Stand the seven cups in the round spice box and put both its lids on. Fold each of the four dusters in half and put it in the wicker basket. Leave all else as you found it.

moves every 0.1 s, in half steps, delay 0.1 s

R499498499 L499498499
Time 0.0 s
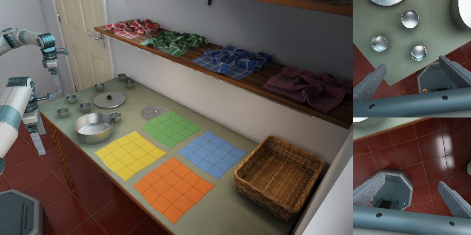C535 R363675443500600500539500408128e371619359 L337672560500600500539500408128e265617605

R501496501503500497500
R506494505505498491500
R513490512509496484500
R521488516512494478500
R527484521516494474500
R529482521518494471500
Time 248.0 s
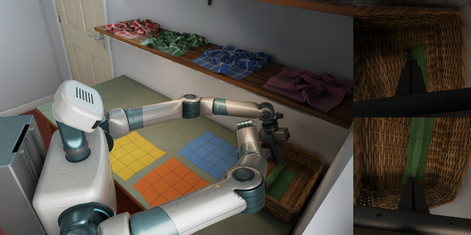C535 R596703410535587465563451440002e547632353 L631703447541586470563450441002e519650483

R490508505504498501500 L489508506503500503500
R490508505504500501500 L490508505503500503500
R490508505503500503500 L489508503503502503500
R490510505503500503500 L489508503503502503500
R490510505503500503500 L490508505503500503500
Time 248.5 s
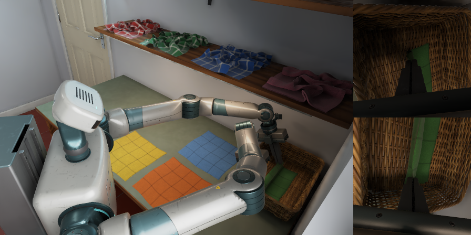C535 R595705412534588467564453439002e547634353 L629705448539588472564452440002e519651484

R490510505503500503500 L490508505503500503500
R490508505503500503500 L490508505503500503500
R492508506503500503500 L489508506502500504500
R492508506 L489508506502500504500
R490510505503500503500 L489510506503500503500
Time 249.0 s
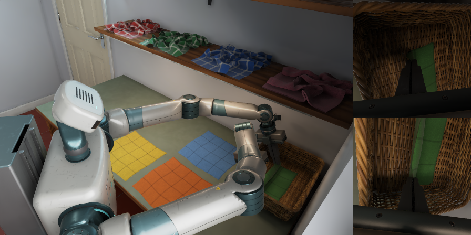C535 R593708414532589469565455438002e548635353 L627708450537589473565455439002e518651485

R490510505 L490510505503500503500
R490510505503500503500 L490510505503500503500
R490510505503500503500 L490508505503500503500
R490510505503500503500 L490508505503500503500
R490510505503500503500 L490508505503500503500
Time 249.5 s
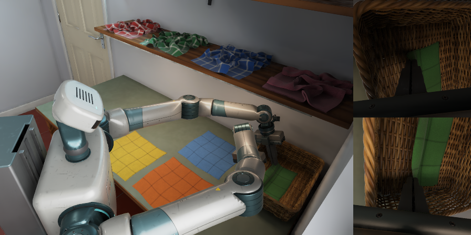C535 R592710415531590470566457438002e548637354 L626710451535590474566457438002e518652485

R490508505 L490508505502500504500
R492506503503500503500 L492508503
R493504502 L493504502
hold
hold
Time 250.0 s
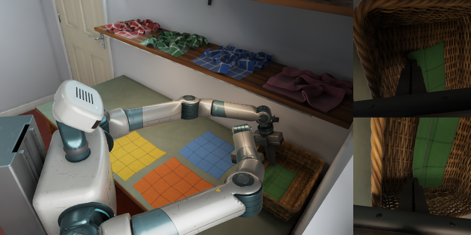C535 R590712416529591472566459437002e548638354 L624712453533591475567459438002e518653485

hold
hold
R500498497501500499510 L497498497503500500510
hold
hold
L499496499500500500500
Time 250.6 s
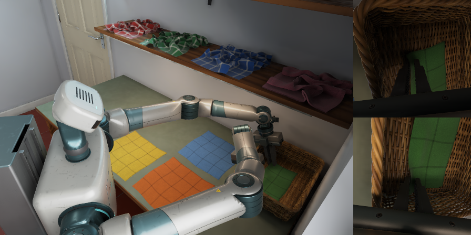C535 R590713416529592473566460437012e548638353 L624713453533591476567460437012e518653486

R499498499500500500514 L499496499500500500514
hold
hold
L497498497
hold
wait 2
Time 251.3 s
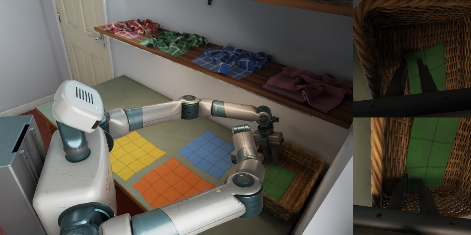C535 R590713416529592473566460437026e548638353 L624713453533591476567460437026e518653485

R494490500 L494490500
R492482503 L492482503499500499500
R488472508500500497500 L488470508
R486464509 L485464511
R484458512498498496500 L485458511499502499500
R484454512 L484454512
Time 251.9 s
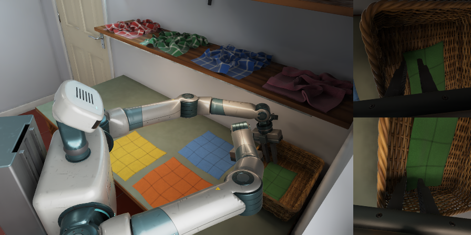C535 R589710418530591473566459437026e547636354 L623710454533591476567459438026e517651488

R484452512498498496500 L484450512498500496500e487478523
R485450511500498494500 L484450512495500493500
R485450511500498492500 L484450512494500492500
R485450511500496492500 L485448511490500491500
R488448511499496489500 L486448509490500491500
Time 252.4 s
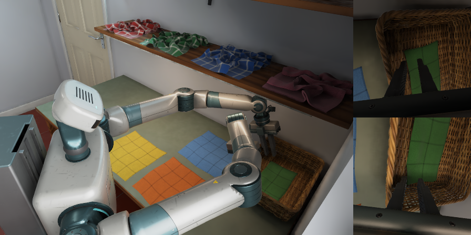C535 R585699421534590472565456438026e546630356 L620699457536589473565455438026e513647495

R486450509499496489503 L485448508490500491503
R488452508501496490500 L486452506491500489500
R489460503500498492500 L488458505492500490500
R493468502500498494500 L492468503493500493500
R494478500 L496476502
